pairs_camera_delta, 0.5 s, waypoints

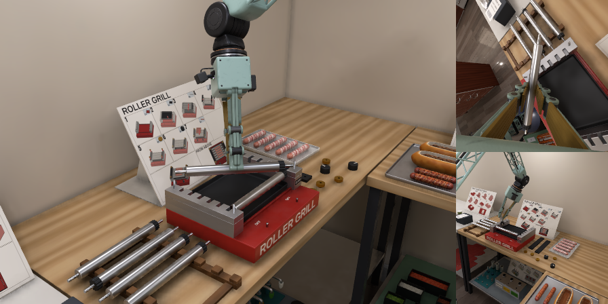R 16 21 1106, 6 100 -3, -16 4 99, 24. Base. Camera 688, 1 -91 -42

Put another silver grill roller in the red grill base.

position x=+33 y=-11 z=+69 rotation rx=-6.3 ry=-33.9 rz=-20.9 grip=-24 | base forward=+0 left=+0 turn_left=+0.0
